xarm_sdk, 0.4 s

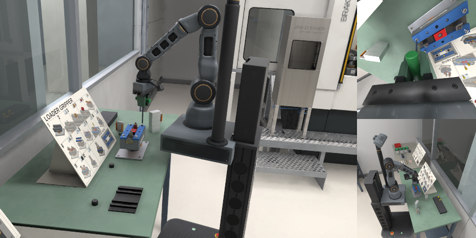R 316 79 1072, 0 0 -100, 14 99 0, 17. Base. Camera -263 1348 1516, 28 -89 -34, -94 -32 6
arm.set_servo_cartesian([316.4, 79.0, 1072.4, -180.0, 0.1, 172.2])
arm.set_gripper_position(150)
base.move(0.0, 0.0, 0.0)

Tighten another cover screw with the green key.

arm.set_servo_cartesian([316.1, 80.5, 1064.9, -179.9, 0.1, 165.1])
arm.set_gripper_position(0)
base.move(0.1, 0.0, 0.0)
